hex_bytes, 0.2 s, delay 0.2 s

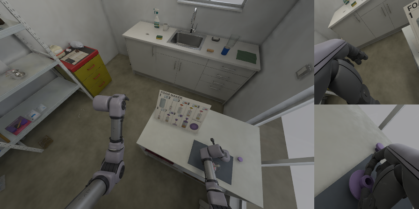R 481 906 106, 3 100 0, 99 -3 -11, 10, tips 15 28 108, 22 61 110, 5 44 67, -11 40 59, -27 38 54. L -218 599 362, 0 100 0, -11 0 -99, 96, tips 15 12 123, 26 -105 124, 5 -106 125, -16 -106 122, -40 -102 103. Base. Camera 942, 0 85 53, 100 0 0

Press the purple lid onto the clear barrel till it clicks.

7B17E86658008116BBFFF8008008008008008008008007EE8008008007FE8067F3800800800800800800000800800800800800800800800800800800800800800800800800800
